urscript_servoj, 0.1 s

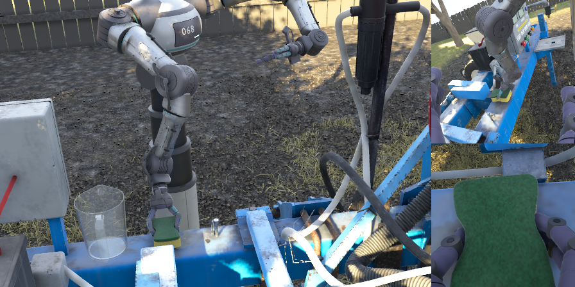R joints 69 -1 -21 83 22 43 127, 296 -346 709, 48 -46 -75, -69 -73 0, 46, tips 0 -30 96, 8 26 97, -8 28 97. L joints 111 34 26 84 34 -83 -71, 320 98 1041, -34 -94 -7, -84 33 -42, 83, tips 0 50 96, 8 -49 97, -8 -49 97. Torso joints 370. Camera 1101 -1107 1475, -57 70 -44, 79 61 -5
servoj([1.2085, -0.0131, -0.3664, 1.4552, 0.3760, 0.7437, 2.2136]) # right
rq_move(115) # right
set_thumb([0.000, -0.030, 0.096]) # right
set_index([0.008, 0.026, 0.097]) # right
set_middle([-0.008, 0.028, 0.097]) # right
servoj([1.9313, 0.5931, 0.4489, 1.4594, 0.5912, -1.4543, -1.2419]) # left
rq_move(0) # left
set_thumb([0.000, 0.050, 0.096]) # left
set_index([0.008, -0.049, 0.097]) # left
set_middle([-0.008, -0.049, 0.097]) # left
set_torso([0.370])

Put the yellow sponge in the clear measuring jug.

servoj([1.3326, -0.0491, -0.3736, 1.6638, 0.3584, 0.8399, 2.2438]) # right
rq_move(161) # right
set_thumb([0.000, -0.025, 0.096]) # right
set_index([0.008, 0.022, 0.097]) # right
set_middle([-0.008, 0.022, 0.097]) # right
